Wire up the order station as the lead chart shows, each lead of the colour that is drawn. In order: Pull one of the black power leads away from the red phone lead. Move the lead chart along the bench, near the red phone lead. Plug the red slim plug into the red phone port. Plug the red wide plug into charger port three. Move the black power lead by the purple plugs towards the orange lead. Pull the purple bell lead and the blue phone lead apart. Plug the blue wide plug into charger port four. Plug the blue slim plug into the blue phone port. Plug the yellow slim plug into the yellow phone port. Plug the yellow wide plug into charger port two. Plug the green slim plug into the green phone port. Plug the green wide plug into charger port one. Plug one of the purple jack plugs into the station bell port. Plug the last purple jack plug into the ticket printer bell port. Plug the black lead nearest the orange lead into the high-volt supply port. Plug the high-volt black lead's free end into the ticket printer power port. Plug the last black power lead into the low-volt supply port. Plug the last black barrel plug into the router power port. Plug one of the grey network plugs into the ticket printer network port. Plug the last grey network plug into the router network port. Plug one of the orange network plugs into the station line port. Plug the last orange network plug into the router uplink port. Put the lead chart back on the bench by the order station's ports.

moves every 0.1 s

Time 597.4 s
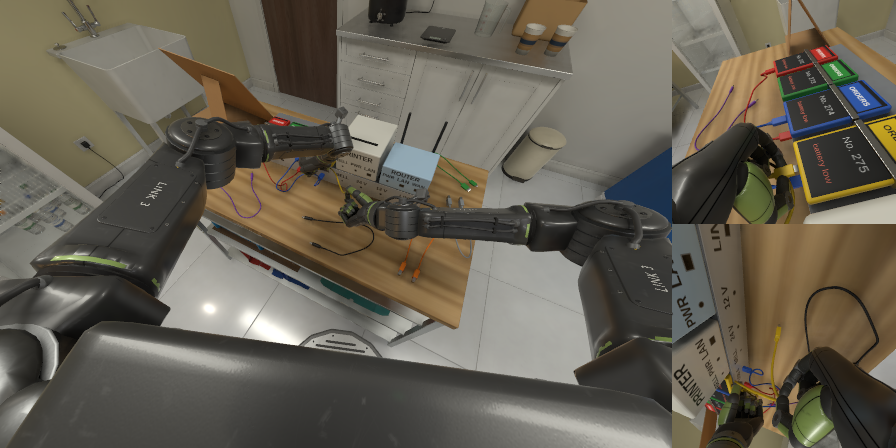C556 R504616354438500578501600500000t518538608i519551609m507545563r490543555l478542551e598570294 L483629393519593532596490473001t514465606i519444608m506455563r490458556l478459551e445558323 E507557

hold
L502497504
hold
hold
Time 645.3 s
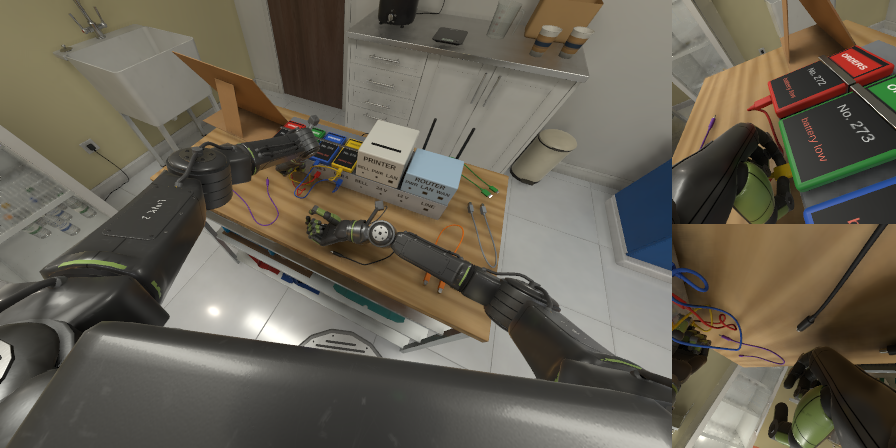C556 R476627342412466532466594506010t517529606i518564608m506543574r490540566l479539560e583606276 L461642404516595525594493467002t514466606i519442608m507455563r490457556l478458551e439569321 E507557

L505496504499497501500
L506497504
L506498504500498500500
L505498505
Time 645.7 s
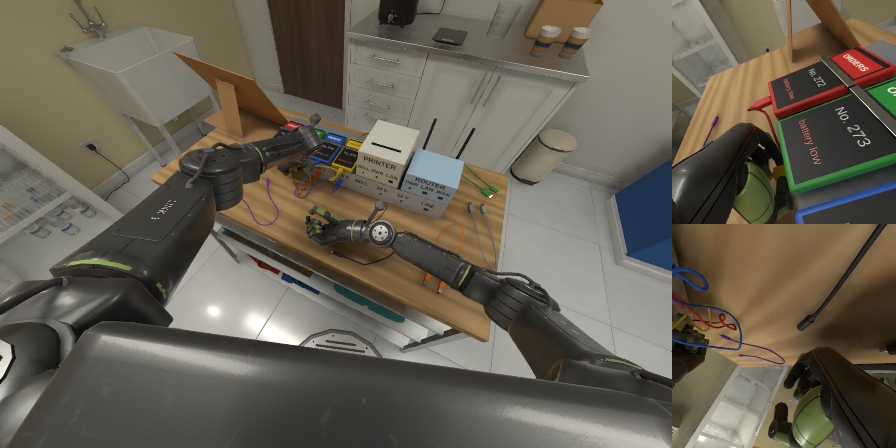C556 R476627342412466532466594506010t517529606i518564608m506543574r490540566l479539560e583606277 L462642405515596525595493470002t514466606i518442608m507455563r490457556l478458551e444570321 E507557

L504498505500499499500
L504497505500499499500
L504496505500499500500
L504496505
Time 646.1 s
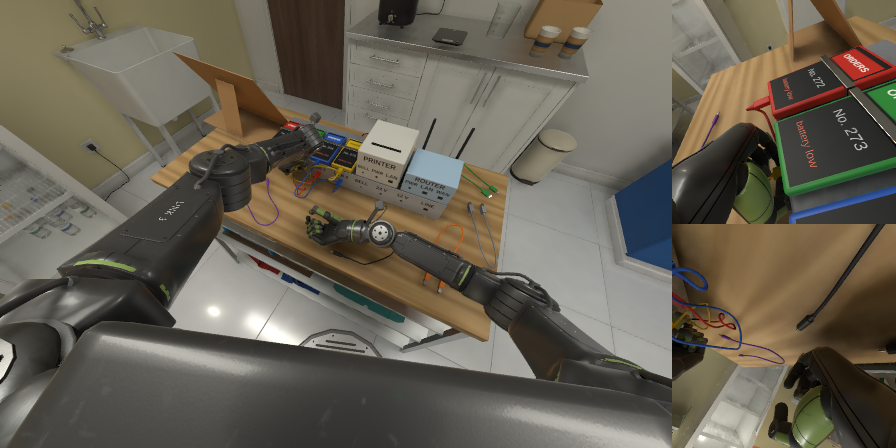C556 R476627343412466532466594506010t517529606i518564608m506543574r490540566l479539560e583607277 L462642406514596524596493472002t513466606i518442608m507455563r490457556l478458551e448570321 E507557

L505496505
hold
L504497504
hold
hold
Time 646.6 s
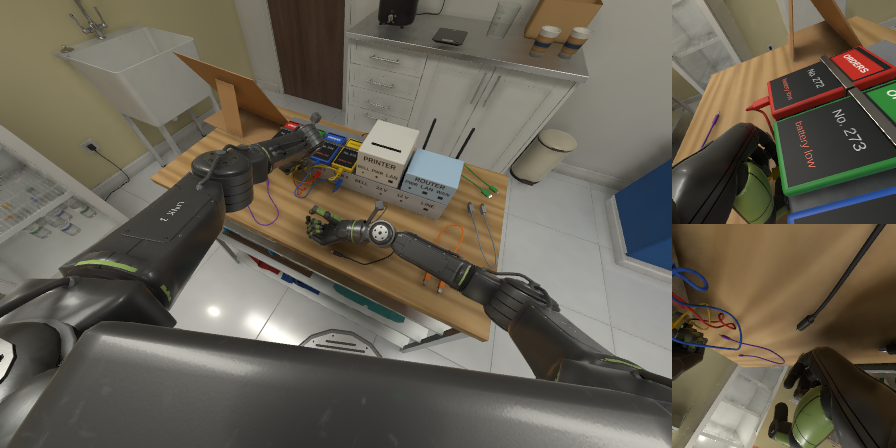C556 R476627343412466532466594506010t517529606i518564608m506543574r490540566l479539560e583607277 L462642406514596525596493473002t512466606i518442608m507455563r490457556l478458551e449570321 E507557

L503497502
L501497500
L501498499
L500498499
